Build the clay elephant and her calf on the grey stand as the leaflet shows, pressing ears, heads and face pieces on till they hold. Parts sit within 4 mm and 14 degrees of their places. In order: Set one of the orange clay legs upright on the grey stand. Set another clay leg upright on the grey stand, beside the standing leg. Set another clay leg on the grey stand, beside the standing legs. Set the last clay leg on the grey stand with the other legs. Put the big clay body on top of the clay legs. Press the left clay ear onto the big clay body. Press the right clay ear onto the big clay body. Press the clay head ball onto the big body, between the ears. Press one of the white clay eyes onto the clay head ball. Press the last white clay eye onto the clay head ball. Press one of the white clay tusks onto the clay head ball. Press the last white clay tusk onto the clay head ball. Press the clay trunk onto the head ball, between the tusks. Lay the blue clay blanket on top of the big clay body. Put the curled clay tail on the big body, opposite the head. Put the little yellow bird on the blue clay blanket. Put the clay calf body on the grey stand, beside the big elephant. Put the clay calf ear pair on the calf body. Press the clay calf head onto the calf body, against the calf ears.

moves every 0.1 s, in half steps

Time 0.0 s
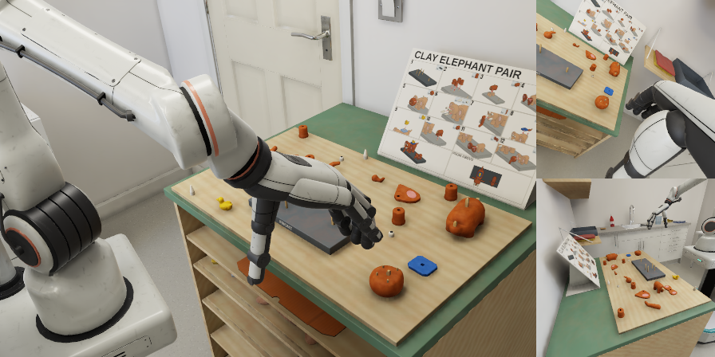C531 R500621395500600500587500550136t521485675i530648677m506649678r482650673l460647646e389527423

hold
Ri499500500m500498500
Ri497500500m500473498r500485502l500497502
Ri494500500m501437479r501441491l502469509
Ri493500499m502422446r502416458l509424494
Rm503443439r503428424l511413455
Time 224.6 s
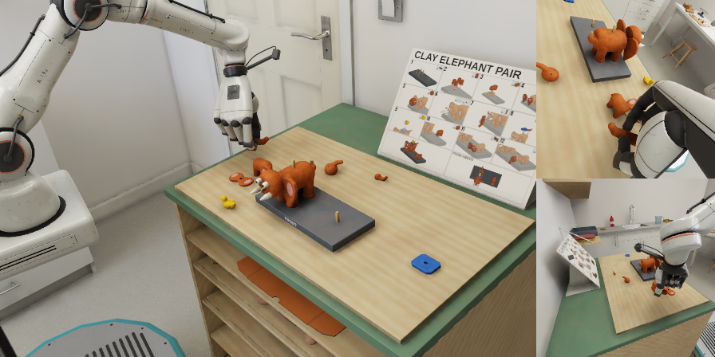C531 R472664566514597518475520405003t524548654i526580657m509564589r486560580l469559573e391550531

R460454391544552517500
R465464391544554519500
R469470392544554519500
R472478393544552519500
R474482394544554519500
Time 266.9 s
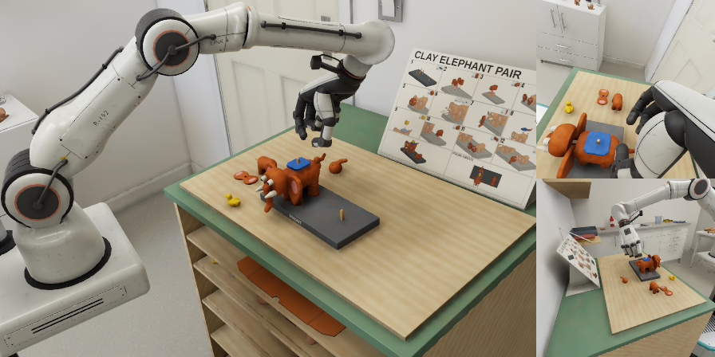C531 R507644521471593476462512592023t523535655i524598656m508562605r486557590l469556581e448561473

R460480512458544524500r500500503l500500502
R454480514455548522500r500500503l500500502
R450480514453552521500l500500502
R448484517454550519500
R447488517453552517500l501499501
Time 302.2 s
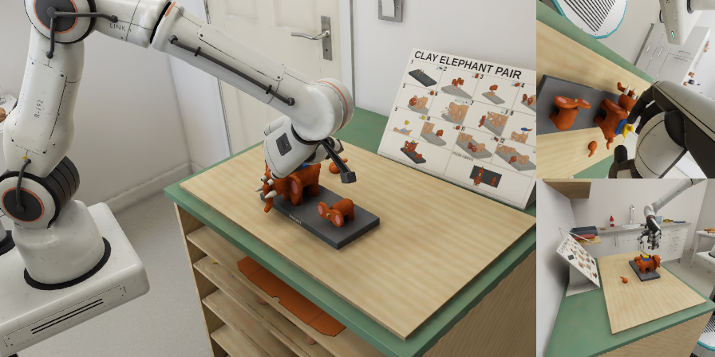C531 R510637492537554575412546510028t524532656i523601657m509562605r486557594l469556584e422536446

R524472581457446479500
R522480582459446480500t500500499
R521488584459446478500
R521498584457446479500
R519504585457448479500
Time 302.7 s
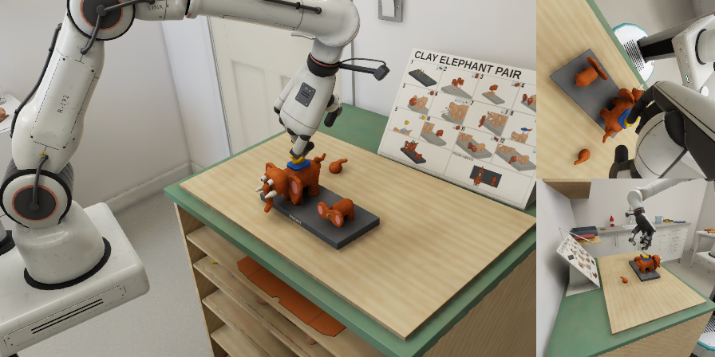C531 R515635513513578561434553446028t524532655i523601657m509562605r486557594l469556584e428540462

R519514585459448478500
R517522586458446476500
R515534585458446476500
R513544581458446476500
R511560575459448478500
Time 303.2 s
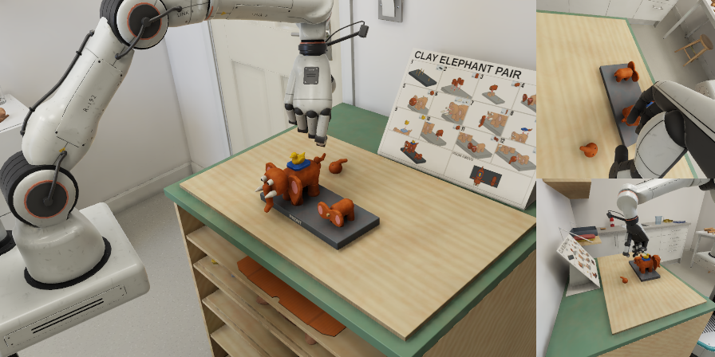C531 R519644534507595530483531406028t524532655i523601657m509562605r486557594l469556584e433552485

R511572569461450477500
R507582555464454480500
R503582540469460482500
R501574523477470486500
R499554509487480490500
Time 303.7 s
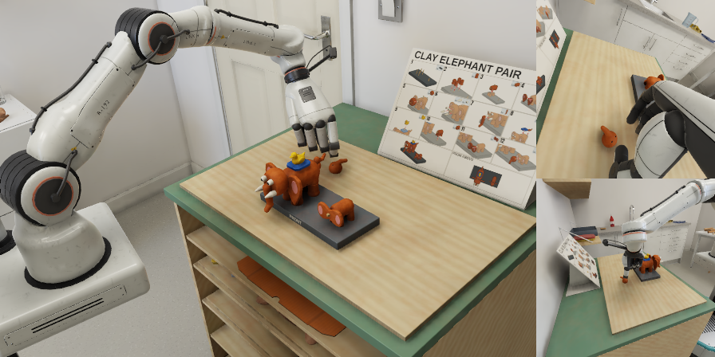C531 R521664545515599505522502402028t524532655i523601657m509562605r486557594l469556584e433565502

R497530499496490495500
R498510494499498498500
hold
hold
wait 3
R500498494
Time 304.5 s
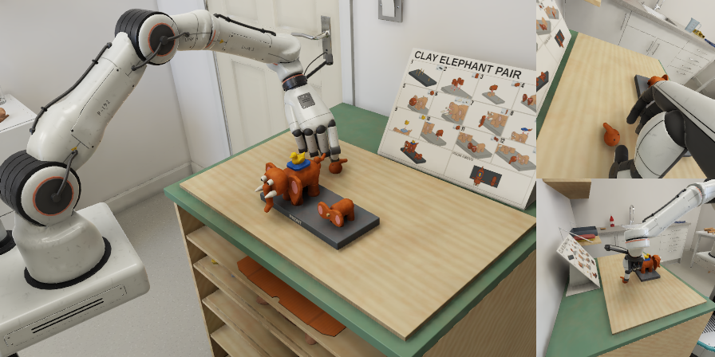C531 R521667545516599504524500403028t524532655i523601657m509562605r486557594l469556584e432566503

hold
hold
hold
R508516499
R517534500499500498500
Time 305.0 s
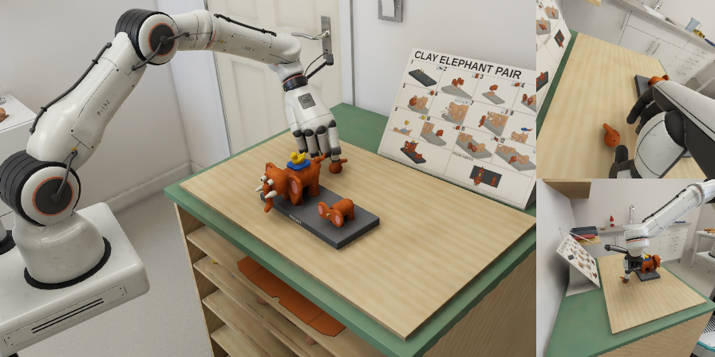C531 R522668545516599504524500403028t524532655i523601657m509562605r486557594l469556584e433567504

R519544499499502498500
R514538498
R507528497
R501520497
R499512498
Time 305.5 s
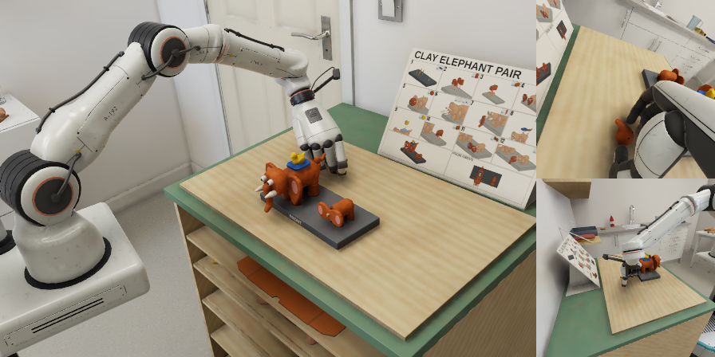C531 R525678545517599503523499403028t524532655i523601657m509562605r486557594l469556584e436574506

R499510498
hold
hold
hold
hold
Rt500505500i500497500
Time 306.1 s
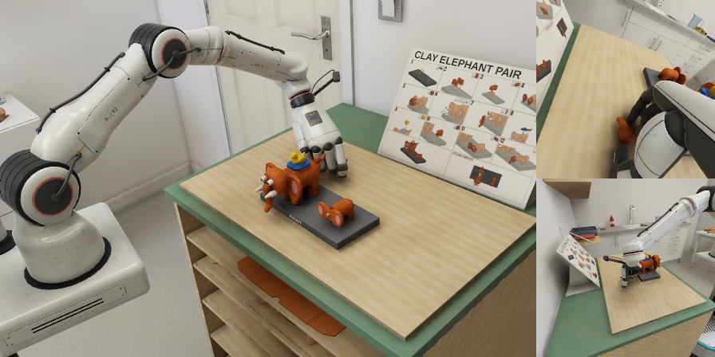C531 R525679545517598504523500403028t524532655i523601657m509562605r486557594l469556584e436574506

Rt501507500i501495500
Ri501495500
Rt501504500i501495500
Rt500502500i500495500
Ri500495500
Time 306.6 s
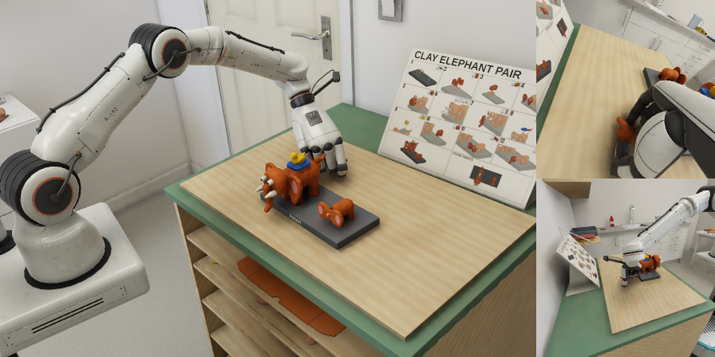C531 R525679545517598504523500403017t524540655i524593657m509562605r486557594l469556584e436574506

Rt500502500i501495500
Rt500501499i501497498
Rt501508496i502491495m500500496r500501496l501500497
Rt501515493i502485492r500500496l501501496
Rt501517493i502484493m500500495r500500496
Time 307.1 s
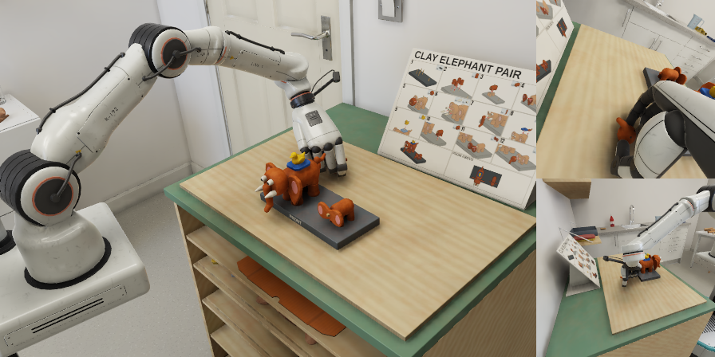C531 R525679545517598504523500403014t524541653i525590655m509562602r486557590l470556581e436574506

Rt502518494i503483493m500500495r500500496l501501496
R499496498r500500496
Rm500500496r500500496l501501497
Rm500500496r500501496l500501497
R497498499
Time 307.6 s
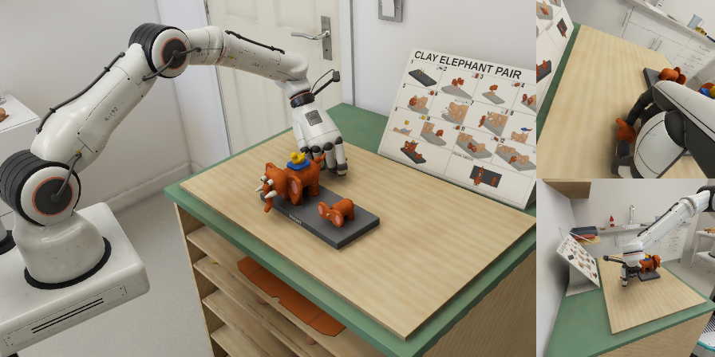C531 R525679545517598504523500403013t524541654i525590656m509562595r486558585l470558576e436574506

Rm500500496r499501496l500501497
R499498498m500500496r499501496l500501497
R499488498
R499474498m500501497r500502498l500501498
R498452494507506501500
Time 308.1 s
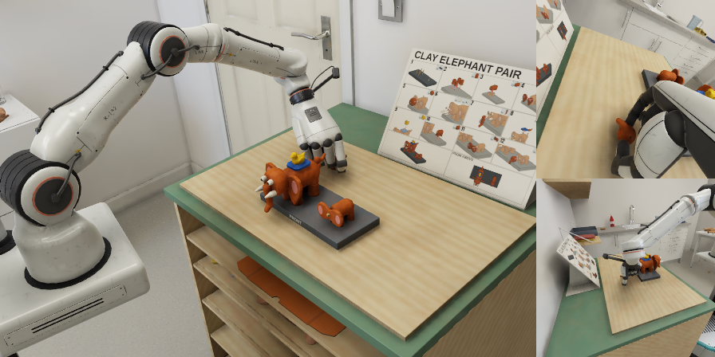C531 R525676545517598504523500403014t524541654i525590656m509562590r486559580l469559573e436573506

R498434490514512503500
R497414477522522506500m500501499r499502499
R492402464531530511500
R487398451538538515500
R482402438544542517500
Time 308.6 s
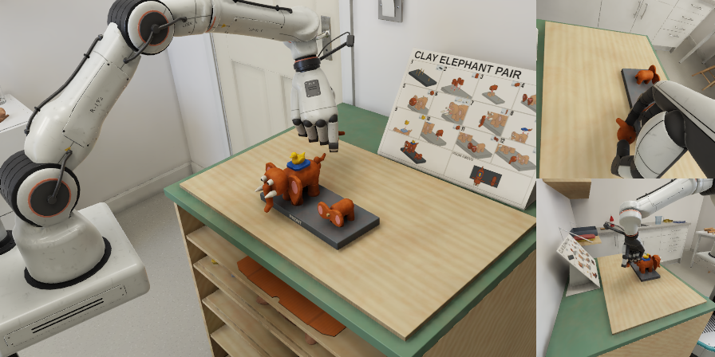C531 R523652538513595527495528404014t524541654i525590656m509564589r485561580l469560572e433558493

R479412427548546517500
R477426421549546519500
R474440415549546519500
R472456414549546519500
R471468412548546517500
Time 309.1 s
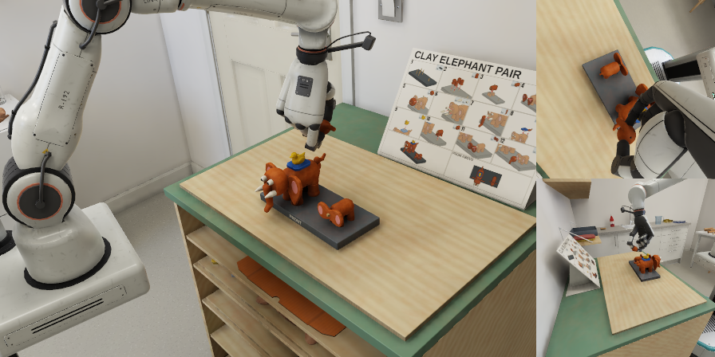C531 R517635519520577560452561437014t524541654i525590656m509564589r485561579l469560572e424539468

R470476411548546517500
R470486411549546519500
R469498413546544518500t503518493
R469510413546544518500
R470518415548546517500
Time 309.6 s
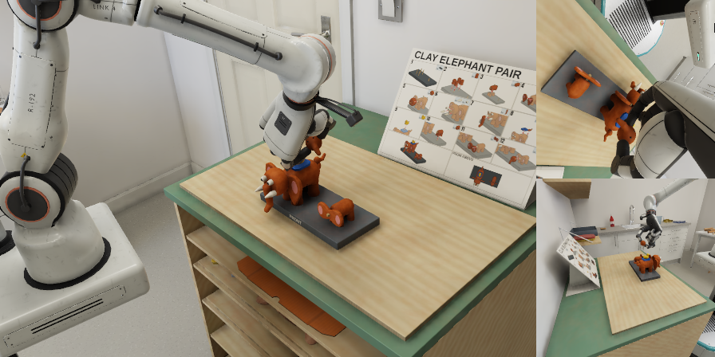C531 R510633497540551576426567495014t524541654i525590656m509564589r485561579l469560572e413532451

R473530418548546517500
R475542422547546515500
R477556427547546515500
R483568436545544516500
R489582446545544514500
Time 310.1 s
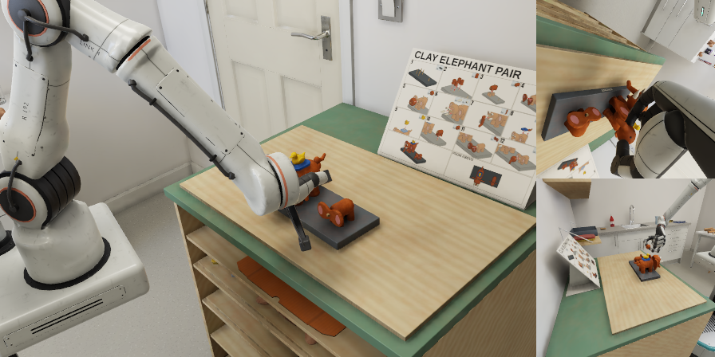C531 R507646477567525570428543554014t525541654i525590656m509564589r485561579l469560572e417534439

R498590464540540514500
R503588481532534511500
R509574496525526507500
R512552508515516505500
R517526515506508504500
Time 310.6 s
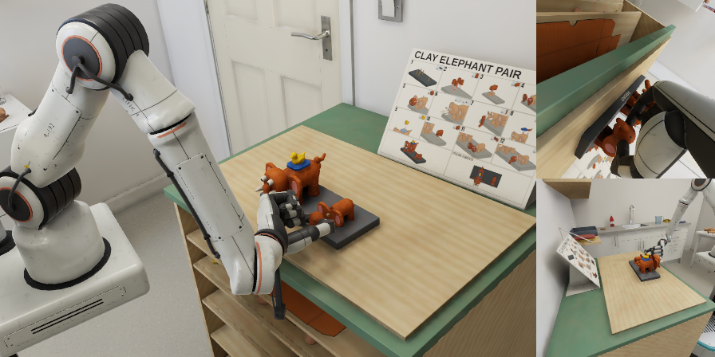C531 R510664473581515556442521579014t525541654i525590656m509564589r485561579l469560572e436548428

R512508514
hold
R499498503t503518493i502484494
hold
hold
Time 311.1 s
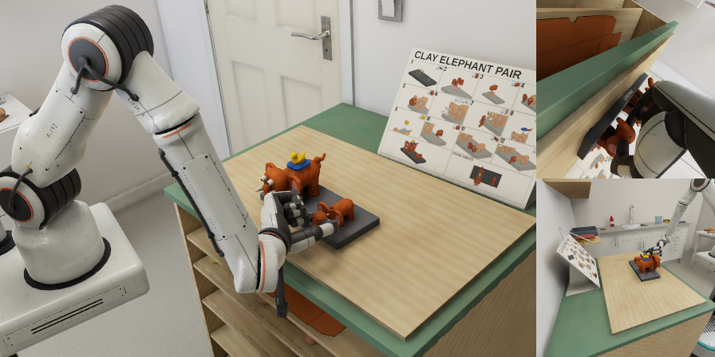C531 R511665475582516556442521579014t525542654i525590657m509564589r485561579l469560572e438549429

hold
hold
R497498503
hold
R498500501
hold
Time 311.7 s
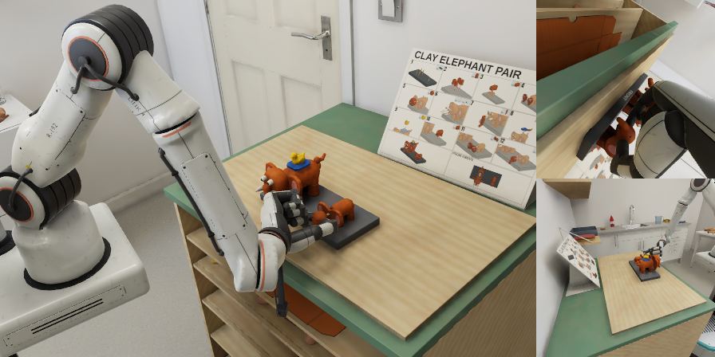C531 R511665475581516556442521579014t526542654i525590657m509564589r485561579l469560572e438549429

hold
hold
R502498504502498495500
R505498507503494492500
R507498508504494494500
R507496506
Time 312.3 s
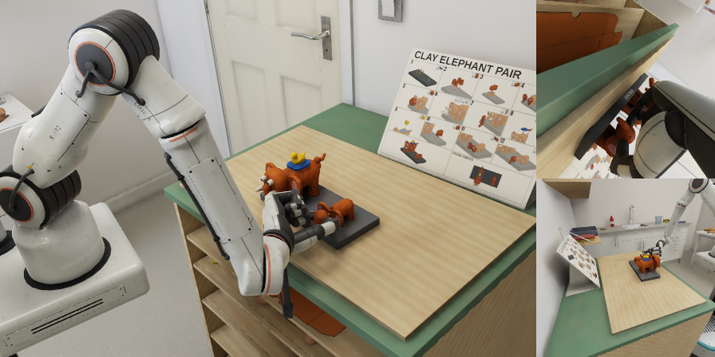C531 R512665476580512558440521577014t526542654i525590657m509564589r485561579l469560572e440551428

R507498506
R507498508
R507500508
R507498508
R509498507
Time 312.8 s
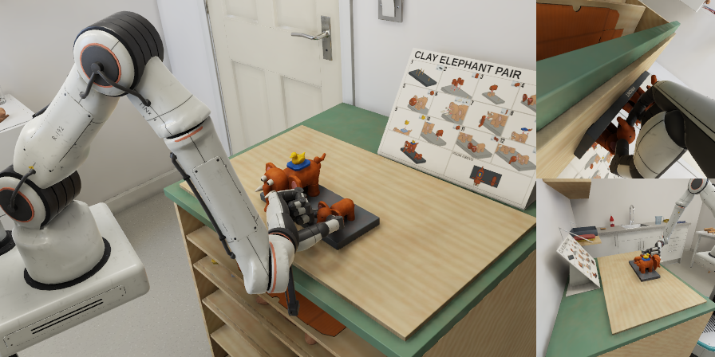C531 R514665478580511559440521577014t526542654i525590657m509564589r485561579l469560572e441552429

R510498509
R510498509
R511498511
R510498509
R498500501
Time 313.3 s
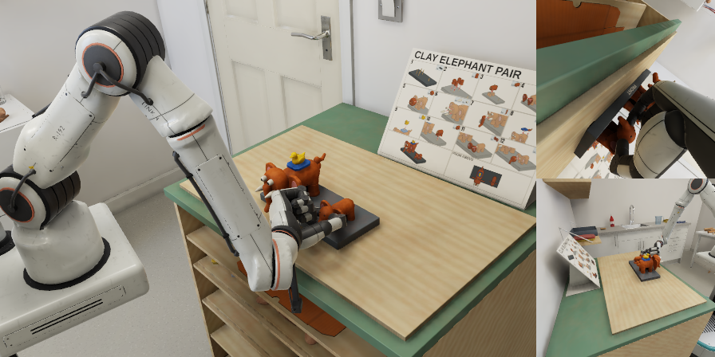C531 R516665479580512559440521577014t526542653i525590656m509564589r485561579l469560572e441552430

R497500499
Ri503483492
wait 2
Rt500517494
Rt500512496i502487495
R498498501t500503499i501496499
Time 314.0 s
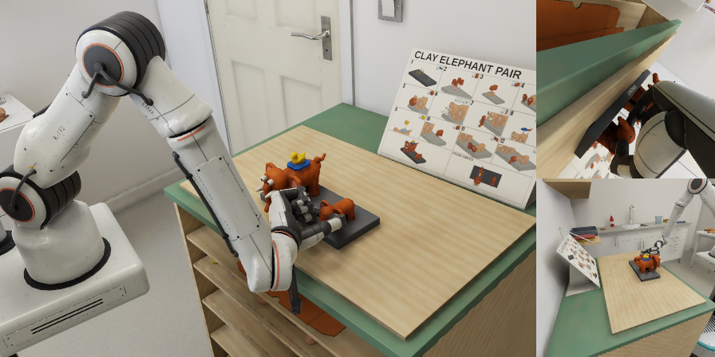C531 R515665479580512559440521577014t526542654i524591657m509564589r485561579l469560572e441552430

R496498500t500499500i500501500
R494498496t500499500
R491498495t500499500i500502500
R486498493t500498500i500502499
R483498490t499494500i499507499m500499503r500499502l500499502
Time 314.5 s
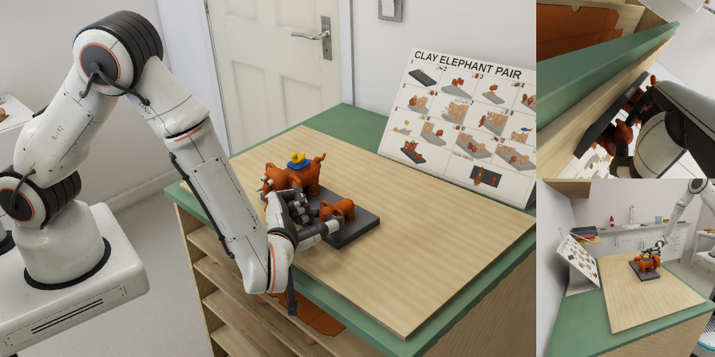C531 R513665477580511559440521577019t526539654i524594657m509564589r485561580l469560572e440552429

R480500487t497489508i498511505m500499508r501496505l501498505
R479500485t495492505i498510506m500500510r500497509l502496506
R474498483t495495504m500500509r500500506l501499505
R471494482t497498502m500500508r500499504l500500505
R472484479m500499506r500500503l500500504
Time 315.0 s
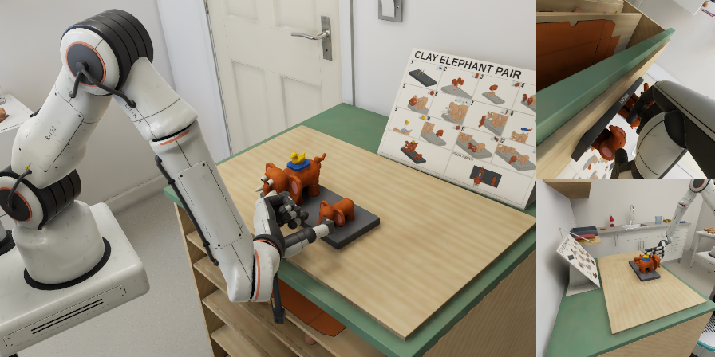C531 R507664473580511558441521578034t520529661i522605662m509562602r486558588l469557580e438550426

R470474480m500499504r500500503
R468464479t502500500r500500503l500500502
R468462479m500500501r500500503l501500502
R472468479
R480476487r500499502l501499501
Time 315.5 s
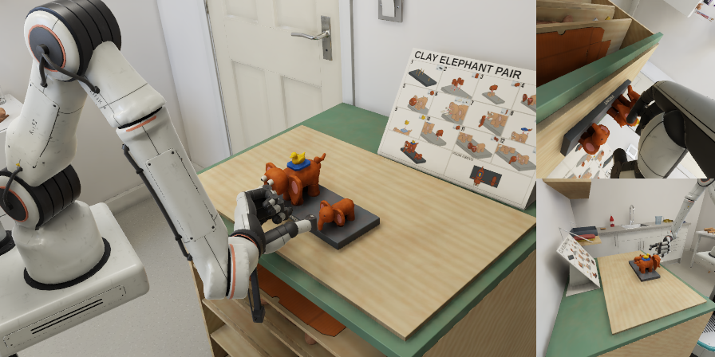C531 R499656467580512558441521578034t522529661i522605662m509562605r486558593l470556584e428543425

R489486494l500499501
hold
hold
hold
hold
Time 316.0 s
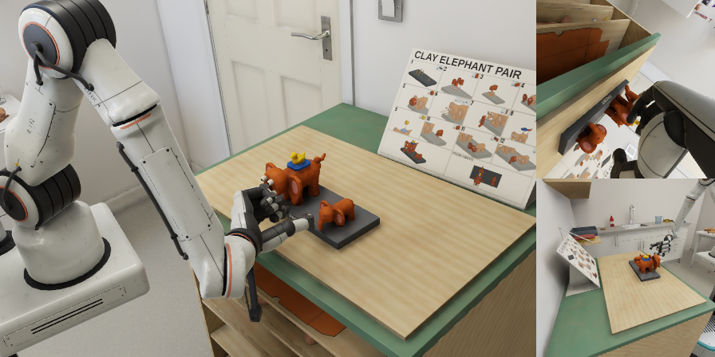C531 R498654466580511559440521577034t522528661i522605662m509562605r486557594l469555585e427542425

hold
hold
hold
hold
hold
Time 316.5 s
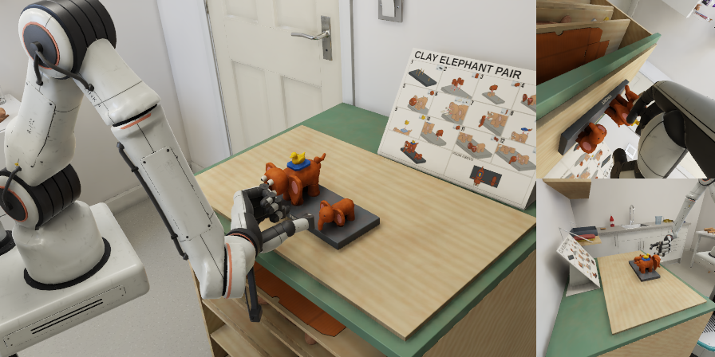C531 R498654466580511559440521577034t522528661i522605662m509562605r486557594l469555585e427542425

done
